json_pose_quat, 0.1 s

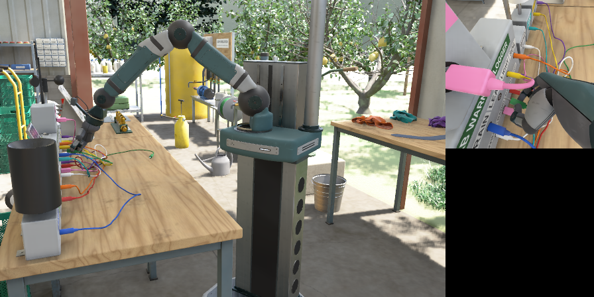R 466 -520 94, 72 1 -69, -52 -65 -56, 1, tips 18 35 107, 19 57 108, 7 46 62. Base. Camera 1286 722 482, -79 -55 -25, -57 82 1
{"arm": {"position": [0.466, -0.520, 0.094], "rotation": [0.171, -0.836, 0.383, -0.355], "gripper": 0.001, "thumb": [0.018, 0.035, 0.107], "index": [0.019, 0.057, 0.108], "middle": [0.007, 0.046, 0.062]}, "base": [0.000, 0.000, 0.000]}

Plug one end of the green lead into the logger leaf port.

{"arm": {"position": [0.473, -0.524, 0.093], "rotation": [0.168, -0.839, 0.372, -0.359], "gripper": 0.000, "thumb": [0.019, 0.051, 0.097], "index": [0.022, 0.041, 0.099]}}
